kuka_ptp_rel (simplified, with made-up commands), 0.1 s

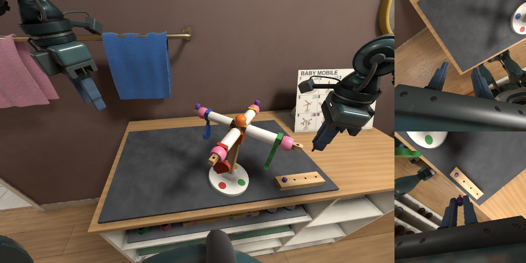R joints 111 58 -98 105 -76 97 -23, 437 -272 1055, 0 0 -100, 94 -33 0, 13. L joints 135 61 -106 106 -65 101 15, 402 290 1160, 8 -4 -100, -50 -87 -1, 48. Torso joints 385. Base. Head 7 39. Camera 115 10 1324, 77 9 -63, 12 -99 0

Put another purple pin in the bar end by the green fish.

R: PTP_REL {A1 2.54, A2 -1.67, A3 0.37, A4 -0.05, A5 2.86, A6 1.63, A7 3.28}
R: GRIP(0.3)
L: PTP_REL {A1 0.06, A2 -0.12, A3 0.04, A4 -0.18, A5 0.08, A6 0.12, A7 -0.03}
SET_torso({t1 -1.1})
